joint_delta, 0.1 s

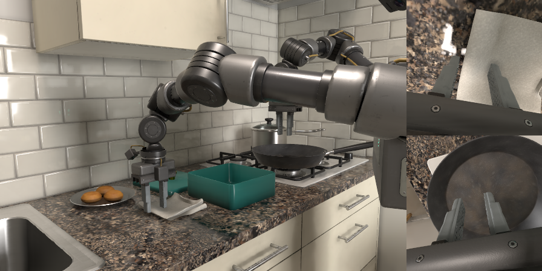R joints 141 48 -125 127 -75 29 -84, 410 -335 176, 0 0 -100, 92 -38 0, 28. L joints 103 1 -127 53 -68 32 -58, 661 132 24, 0 0 -100, -38 -92 0, 40. Torso joints 711. Camera 181 844 324, 42 -90 -13, -91 -42 -2

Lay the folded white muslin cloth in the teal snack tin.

L488501499497508491502500
